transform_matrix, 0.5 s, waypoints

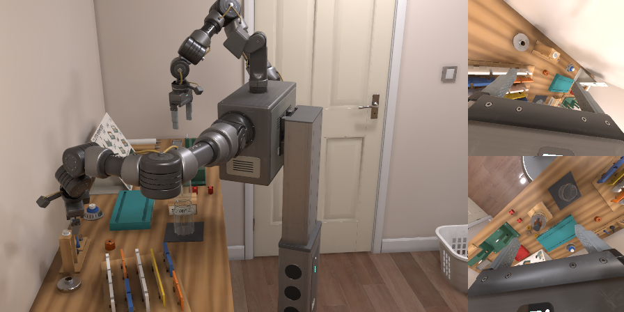R 379 -74 411, 0 0 -100, 0 100 0, 110. L 466 526 296, 44 -42 -79, 51 -60 61, 110. Base. Camera -464 1656 1016, 32 -87 -37, -94 -34 -1
right matrix: -1.000 0.000 0.000 0.379 0.000 1.000 0.000 -0.074 0.000 0.000 -1.000 0.411; gripper: 0.110
left matrix: 0.735 0.512 0.445 0.466 0.676 -0.602 -0.424 0.526 0.050 0.613 -0.789 0.296; gripper: 0.110
base: 0.000 0.000 0.000

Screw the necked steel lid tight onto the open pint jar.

right matrix: -1.000 0.000 0.000 0.379 0.000 1.000 0.000 -0.075 0.000 0.000 -1.000 0.410
left matrix: 0.979 0.089 0.185 0.471 0.172 -0.850 -0.498 0.422 0.113 0.520 -0.847 0.186
base: 0.000 0.000 -0.001
